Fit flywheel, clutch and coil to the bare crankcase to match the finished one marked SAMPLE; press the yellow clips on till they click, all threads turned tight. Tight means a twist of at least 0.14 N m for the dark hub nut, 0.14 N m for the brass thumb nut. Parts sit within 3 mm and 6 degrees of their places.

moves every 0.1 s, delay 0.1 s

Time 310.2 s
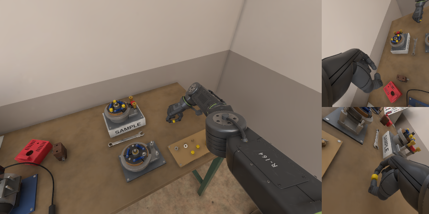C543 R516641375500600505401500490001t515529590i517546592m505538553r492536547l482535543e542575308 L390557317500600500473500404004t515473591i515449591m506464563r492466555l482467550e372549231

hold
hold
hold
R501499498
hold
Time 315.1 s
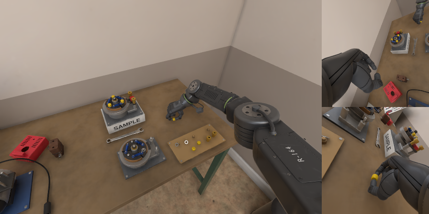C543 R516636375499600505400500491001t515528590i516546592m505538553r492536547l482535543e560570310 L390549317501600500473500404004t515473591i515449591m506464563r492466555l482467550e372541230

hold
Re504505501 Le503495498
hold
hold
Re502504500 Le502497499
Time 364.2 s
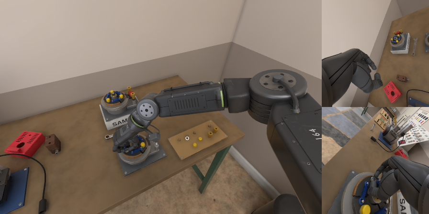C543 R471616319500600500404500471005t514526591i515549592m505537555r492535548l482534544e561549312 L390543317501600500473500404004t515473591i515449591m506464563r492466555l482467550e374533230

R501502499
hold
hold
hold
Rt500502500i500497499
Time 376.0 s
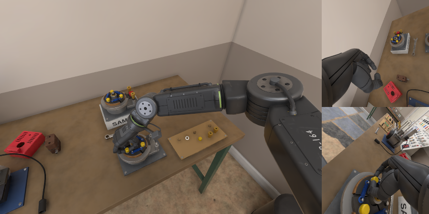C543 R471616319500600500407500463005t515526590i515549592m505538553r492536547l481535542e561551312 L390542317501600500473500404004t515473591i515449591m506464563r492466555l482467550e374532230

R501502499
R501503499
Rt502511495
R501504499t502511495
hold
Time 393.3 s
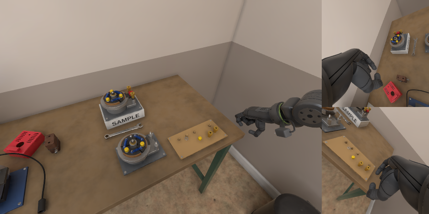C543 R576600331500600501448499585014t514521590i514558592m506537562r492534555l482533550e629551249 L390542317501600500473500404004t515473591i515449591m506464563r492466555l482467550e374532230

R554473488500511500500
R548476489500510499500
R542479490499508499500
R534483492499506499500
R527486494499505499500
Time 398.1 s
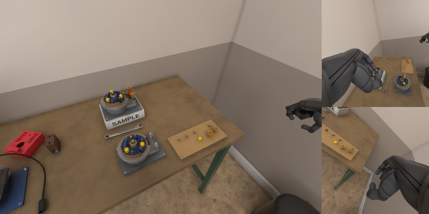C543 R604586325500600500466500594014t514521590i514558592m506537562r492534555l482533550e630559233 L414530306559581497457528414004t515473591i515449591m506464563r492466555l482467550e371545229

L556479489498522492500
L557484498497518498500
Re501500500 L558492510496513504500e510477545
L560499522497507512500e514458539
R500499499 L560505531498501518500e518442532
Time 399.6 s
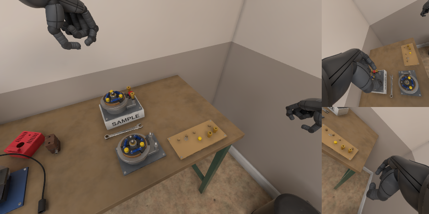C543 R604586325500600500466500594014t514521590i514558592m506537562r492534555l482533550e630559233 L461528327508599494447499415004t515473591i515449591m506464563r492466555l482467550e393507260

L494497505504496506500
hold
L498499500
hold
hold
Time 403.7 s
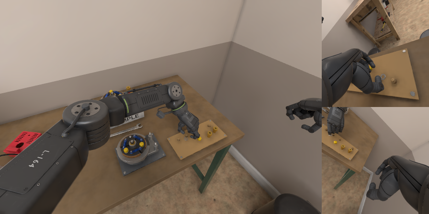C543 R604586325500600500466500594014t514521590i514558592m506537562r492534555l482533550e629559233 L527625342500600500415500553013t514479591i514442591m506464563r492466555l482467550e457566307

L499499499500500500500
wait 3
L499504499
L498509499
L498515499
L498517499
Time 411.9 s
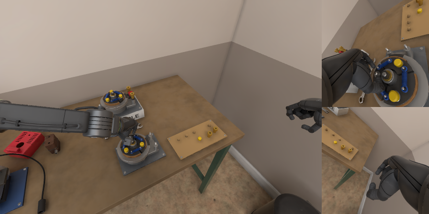C543 R604586325500600500466500594014t514521590i514558592m506537562r492534555l482533550e629559233 L472615334500600500462500407015t514481590i514443592m506463562r492466555l482467549e397543289

L499474499t500497500l500500501e498483495
L499472499t501496500
L499473498
L499482498
L499490499
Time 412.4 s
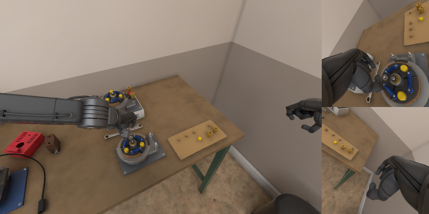C543 R604586325500600500466500594014t514521590i514558592m506537562r492534555l482533550e629559233 L472605334500600500462500407012t514478590i514443592m506463562r492466555l482467550e396537286

hold
hold
hold
L507497500t500502500i500499499
L514496501500501500500
L525499502500502500500i500499500
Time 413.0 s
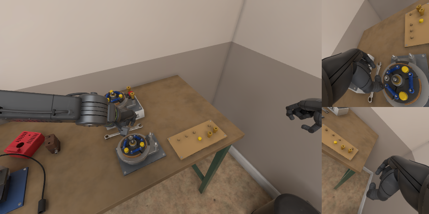C543 R604586325500600500466500594014t514521590i514558592m506537562r492534555l482533550e630559233 L472604334500600500462500407012t514478590i514443592m506463562r492466555l482467550e396536286

L534505503500503500500e530499523
L543511505500503500500
L549515506500504500500
L555517506500504499500
L558518506500504499500e553513528
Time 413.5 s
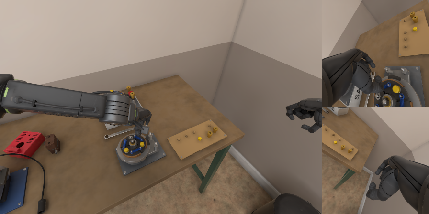C543 R604586325500600500466500594014t514521590i514558592m506537562r492534555l482533550e629559233 L489607337499600500458499409014t514479590i514442592m506463562r492466555l482467550e412537299

L560518506501504499500e556514525
L561518506501505499500e557515521
L561518506501505499500e557518517
L561518507501505499500e558521513
L558517507501504499500e557521509
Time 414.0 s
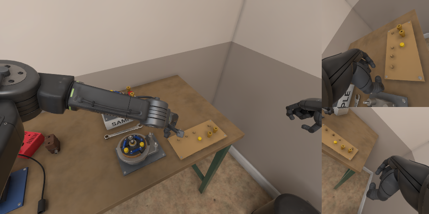C543 R604586325500600500466500594014t514521590i514558592m506537562r492534555l482533550e629559233 L512614339499600499453499412014t514479590i514442592m506463562r492466555l482467550e431542306

L554517506501504499500e554521505
L548515505501504499500e545517501
L541513504501503499500e539522500
L532511503501503499500e526527498
L523510502e519530498
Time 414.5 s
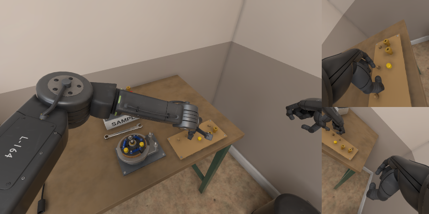C543 R604586325500600500466500594014t514521590i514558592m506537562r492534555l482533550e629559233 L536622342500600499448499415014t514479590i514442592m506463562r492466555l482467550e454552308

L513508501
hold
hold
hold
hold
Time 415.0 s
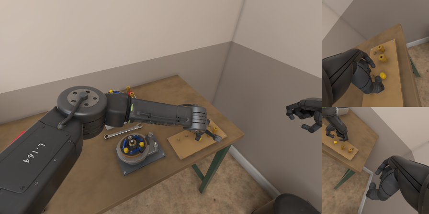C543 R604586325500600500466500594014t514521590i514558592m506537562r492534555l482533550e629559233 L541624343500600500447500415014t514479590i514442592m506463562r492466555l482467550e457557308

hold
hold
L498499500
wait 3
L500504499
L501509498e501513498
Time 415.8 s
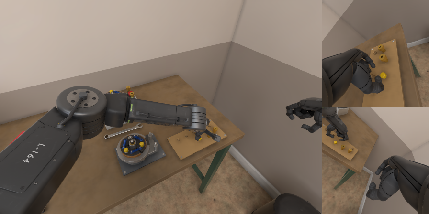C543 R604586325500600500466500594014t514521590i514558592m506537562r492534555l482533550e629559233 L540624343500600500447500415014t514479590i514442592m506463562r492466555l482467550e457557308

L501514498e501523497
L501516498e500528496
L500515498e500525496
L499512499e501519497
L499507499e501511498
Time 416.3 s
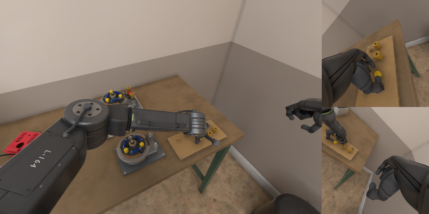C543 R604586325500600500466500594014t514521590i514558592m506537562r492534555l482533550e629559233 L541631343500600500447500415014t514479590i514442592m506463562r492466555l482467550e457567307

hold
hold
hold
Lt500497500i500503500
Lt500495500i500505500
Li500505500
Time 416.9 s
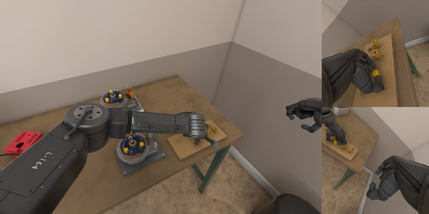C543 R604586325500600500466500594014t514521590i514558592m506537562r492534555l482533550e629559233 L541632343500600500447500415011t514477591i514444592m506463562r492466555l482467550e457568307

Li501505500
Li501505500
Lt501498500i501505500
Li500505500
Lt500500499i500502499
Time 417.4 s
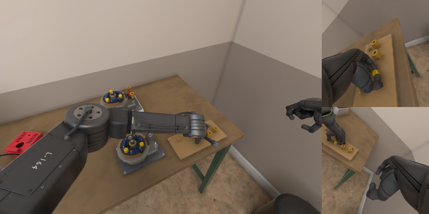C543 R604586325500600500466500594014t514521590i514558592m506537562r492534555l482533550e629559233 L541632343500600500447500415005t514474591i515450592m506463562r492466555l482467550e457568307

Lt500497498i501503497m500500498r500500499l500500499
Lt500495497i501505496m500500497r500500497l501500498
hold
Li501505498m500500497l501500498
Lt500497499i501504499r500500498l500500498
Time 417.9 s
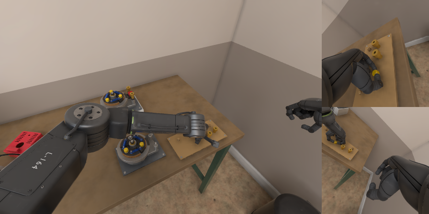C543 R604586325500600500466500594014t514521590i514558592m506537562r492534555l482533550e629559233 L541632343500600500447500415005t515474590i515451592m506463559r492466552l483467548e457568306

Lm500500497r500500498l500500498
hold
Lr500499499l500499499
hold
L499497499
L498491499e498501500
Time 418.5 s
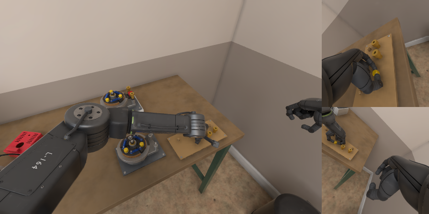C543 R604586325500600500466500594014t514521590i514558592m506537562r492534555l482533550e629559233 L541631343500600500447500415004t514474590i516451592m506463556r492466550l482466545e457568307

L495485498e492503500
L488480497500499500500e485501501
L478478497500498500500e478495503
L466479496500497500500i500504498
L455481494500496500500t500496499i500505497r499499499
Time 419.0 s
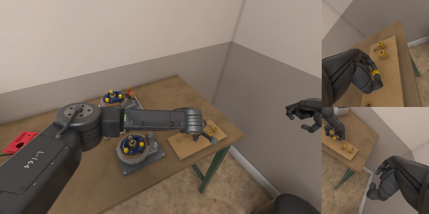C543 R604586325500600500466500594014t514521590i514558592m506537562r492534555l482533550e629559233 L537625342500600500448500415004t514474590i516451592m506463556r492466550l482466545e452568307

L446481492500495500500m500499499l500500499e451485500
L440481492500495500500t500495498i501506497m500499498r500499498e447479497
L437481491500494501500t501494497l500500498
L436481491499494501500t501493497i502507496m500500498r500499498
L435481490499494501500l500499499
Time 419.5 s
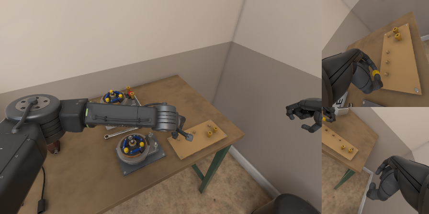C543 R604586325500600500466500594014t514521590i514558592m506537562r492534555l482533550e629559233 L514617340501600501454501411005t514474590i515451592m506462554r492464548l482466544e431561306

L435481491499494501500i501507496e443485479
L435482491499494500500e445484475
L437484491499495500500
L440487491499495500500
L446492492499495501500
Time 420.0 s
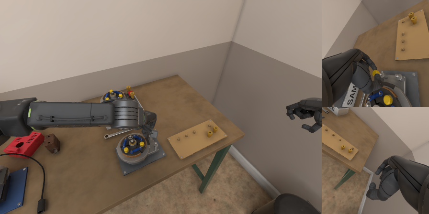C543 R604585325500600500466500594014t514521590i514558592m506537562r492534555l482533550e629558233 L488609336501600501461501408005t515474590i515451592m506462553r492464547l482465543e407555297

L454497493499496501500
L466504495499497501500
L479511497
L489513498500499500500t500496498i501505497
Lt500497499i501504498
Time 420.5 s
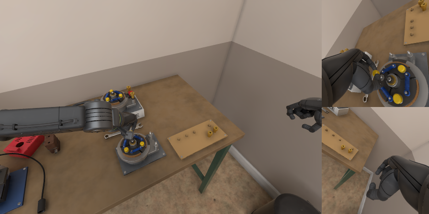C543 R604585325500600500466500594014t514521590i514558592m506537562r492534555l482533550e630559233 L473610334500600500466500406005t515474590i515451592m506462553r492464547l482465543e394555287

L498504499m500500502r500501501l501501501
Lr500501502
Ll500501502
hold
L499500499500499500500
L499500499500497500500
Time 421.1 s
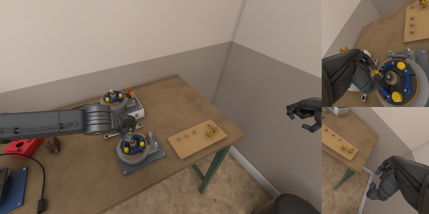C543 R604585325500600500466500594014t514521590i514558592m506537562r492534555l482533550e630559233 L472612334500600500466500406005t514474590i516451592m506462555r492465549l482466545e393556286

L500501499500496500500
L500502499500496500500
L499504499
L499505499
L499505499m500501501r500500501
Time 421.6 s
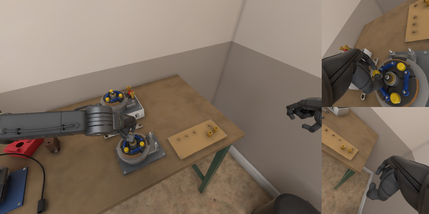C543 R604585325500600500466500594014t514521590i514558592m506537562r492534555l482533550e629559233 L472612334500600500470500405005t514474590i516451592m506462555r492465549l482466545e394557287

L499504499
L499503499
L499502499
L499502499
hold
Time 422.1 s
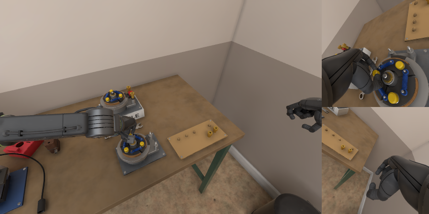C543 R604585325500600500466500594014t514521590i514558592m506537562r492534555l482533550e630559233 L472614334500600500470500404004t514474590i516451592m506463556r492465550l482466545e394558287

hold
hold
Lt500496499
Lt500496498i501505497m500499499r500500499l501500499
L499501499t500494498i501506497m500499498r500500498
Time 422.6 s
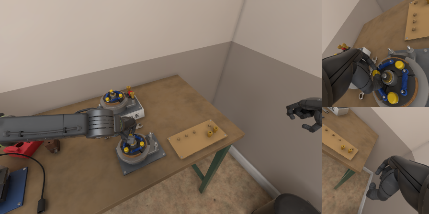C543 R604585325500600500466500594014t514521590i514558592m506537562r492534555l482533550e630559233 L472615334500600500470500404004t514474590i516451592m506463556r492465550l482466545e394558287

Ll500499498
L499502499m500500498r500499498
L499503499i501507497
Lt501493497i501508496
L499504499t501491497i501509495
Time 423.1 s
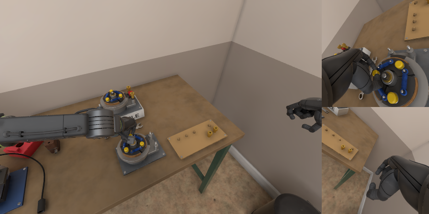C543 R604585325500600500466500594014t514521590i514558592m506537562r492534555l482533550e629559233 L472615334500600500470500404005t514474590i516451592m506463553r492464548l482465543e394558287

L499504499t501490496i502510494
L499505499t501489496i502511494
Lt501488495i502512493
hold
L499504499
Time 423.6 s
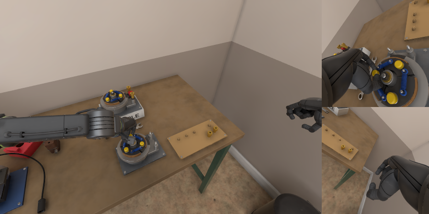C543 R604585325500600500466500594014t514521590i514558592m506537562r492534555l482533550e629558233 L472616334500600500470500404005t514474590i516451591m506463553r492464547l482465543e394559287

Li498510494
hold
hold
Lt502489496
L500500499500500500500
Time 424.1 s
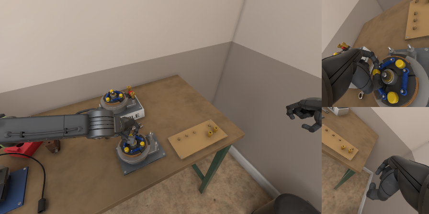C543 R604585325500600500466500594014t514521590i514558592m506537562r492534555l482533550e630558233 L472616335500600500471500404003t515474590i522454591m506463553r492464547l482465543e394559287

hold
hold
L500500499
hold
L500499499500500500500t502488495i495510494
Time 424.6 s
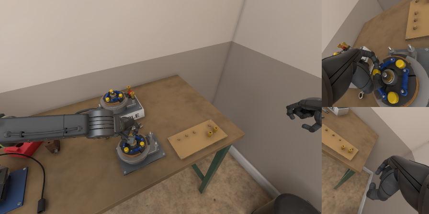C543 R604585325500600500466500594014t514521590i514558592m506537562r492534555l482533550e630558233 L472616334500600500471500404003t515474590i522454591m506463553r492464547l482465543e394558287

hold
hold
L498500500t504488494
hold
Lt503490495i498510493
